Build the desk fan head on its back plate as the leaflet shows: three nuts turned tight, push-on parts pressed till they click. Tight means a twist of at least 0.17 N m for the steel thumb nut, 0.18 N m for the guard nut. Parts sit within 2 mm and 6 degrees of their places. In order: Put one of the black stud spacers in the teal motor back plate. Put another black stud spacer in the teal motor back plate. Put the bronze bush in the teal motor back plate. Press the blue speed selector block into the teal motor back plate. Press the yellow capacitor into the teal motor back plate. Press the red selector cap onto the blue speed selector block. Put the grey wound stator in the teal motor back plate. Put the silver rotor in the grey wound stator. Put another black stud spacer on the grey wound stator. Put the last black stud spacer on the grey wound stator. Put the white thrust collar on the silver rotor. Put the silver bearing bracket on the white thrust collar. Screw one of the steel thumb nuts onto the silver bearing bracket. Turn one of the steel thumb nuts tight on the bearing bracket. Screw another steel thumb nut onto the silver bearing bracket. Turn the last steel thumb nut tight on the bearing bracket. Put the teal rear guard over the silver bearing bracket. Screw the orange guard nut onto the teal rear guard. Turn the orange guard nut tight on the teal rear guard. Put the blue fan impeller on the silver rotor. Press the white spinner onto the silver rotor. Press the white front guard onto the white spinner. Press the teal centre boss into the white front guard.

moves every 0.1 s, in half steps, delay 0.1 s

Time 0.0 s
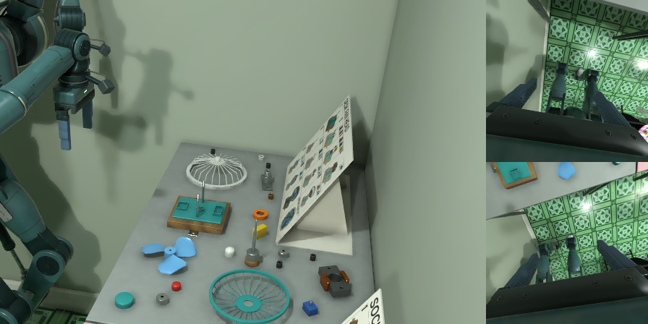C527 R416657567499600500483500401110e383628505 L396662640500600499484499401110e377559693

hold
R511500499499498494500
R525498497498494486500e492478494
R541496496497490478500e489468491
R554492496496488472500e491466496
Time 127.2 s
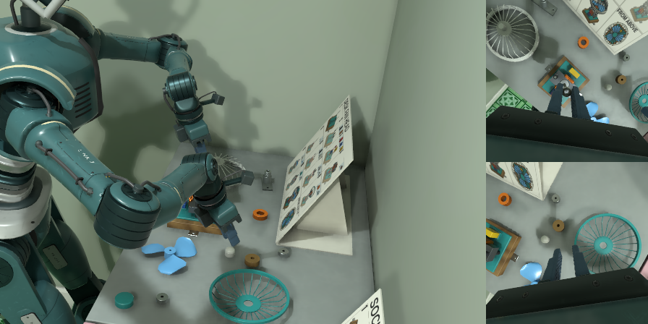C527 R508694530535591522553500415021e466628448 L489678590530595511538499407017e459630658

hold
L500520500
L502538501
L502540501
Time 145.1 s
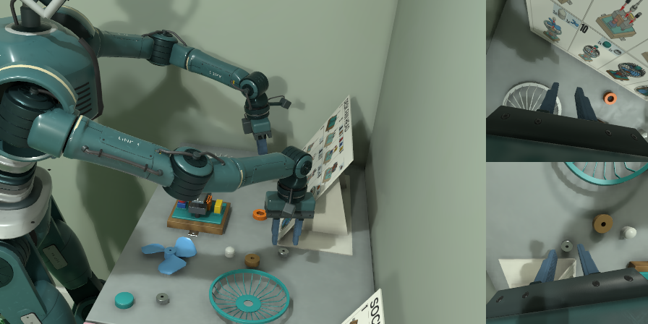C527 R541710553499600499400499491039e484641508 L530693635522598502516499401032e452631667

R502504501
R502520501503500500500
R500536500
R498544499
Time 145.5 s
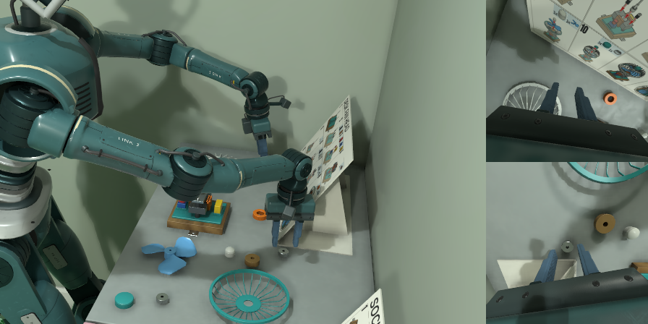C527 R541713553500600500400500491039e484642508 L530693635522597502516499401032e452631667

R500538500
R502522501
hold
hold
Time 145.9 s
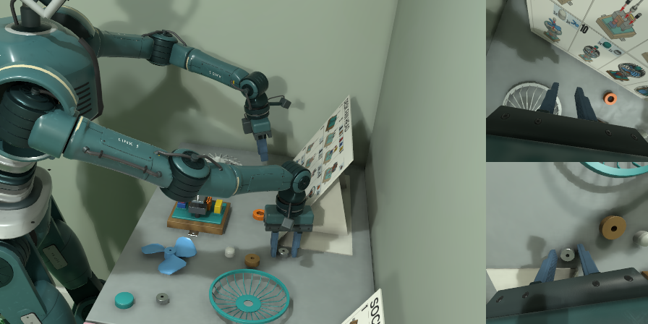C527 R542719553500600500400500491039e482645512 L530693635522597503516499401032e452631667

R500500500500500500461
hold
hold
hold
hold
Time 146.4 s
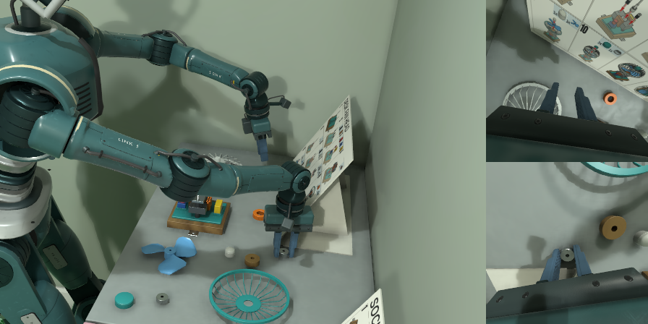C527 R542719553500600500400500491024e482645512 L530693635522597503516499401032e452631667

hold
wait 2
R500492500
R499482502
R487458507500496500500
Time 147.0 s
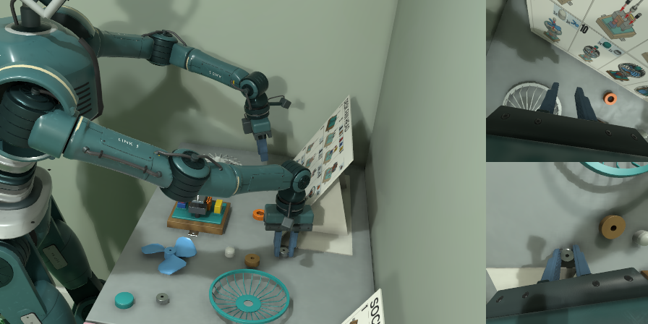C527 R542718553500600500400500491023e482644511 L530693635522597503516499401032e452631667

R468440516500490500500
R444438527500484500500
R425450536499478502500
R414460540499474502500
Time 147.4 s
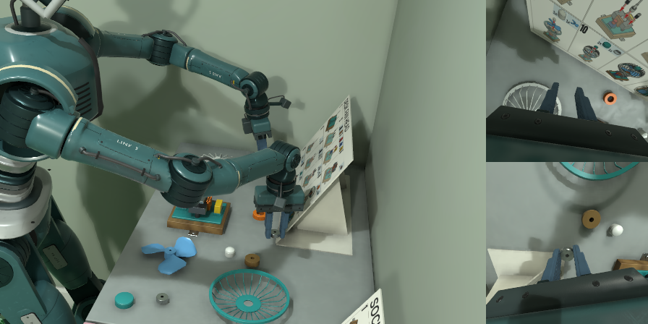C527 R533707557500600500401500483023e484642503 L530693635522597502516499401032e452631667

R412466543499474502500
R409468543500474503500
R410468545500474503500
R410468545499474502500
